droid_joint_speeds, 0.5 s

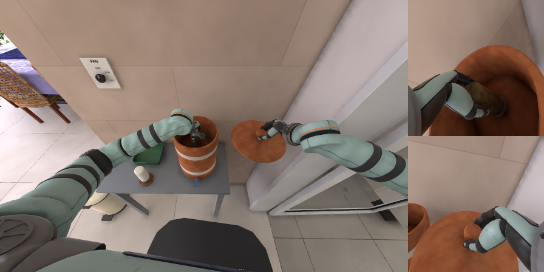R joints 42 66 -41 131 62 -79 125, 458 -163 372, 18 54 -82, 95 -32 0, 28, tips 13 18 105, 17 60 105, 3 57 105. L joints 46 35 -46 104 58 -97 82, 507 101 266, -1 -1 -100, -99 14 1, 42, tips 13 -13 105, 19 -67 105, 3 -67 105. Torso joints 350. Base. Head 7 47. Camera 92 8 758, 65 8 -76, 12 -99 -1

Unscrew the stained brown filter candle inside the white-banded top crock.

[0.00, 0.00, 0.00, 0.00, 0.00, 0.00, 0.00, 0.84, 0.000, 0.000, 0.000, 0.000, 0.000, 0.000, 0.000, 0.000, 0.000, -0.12, -1.05, 0.60, -0.57, -0.10, -2.01, 2.18, 0.67, -0.001, -0.010, -0.008, 0.001, 0.009, -0.004, 0.000, 0.003, -0.002, 0.001, 0.000, 0.000, 0.000, 0.00, 0.00]
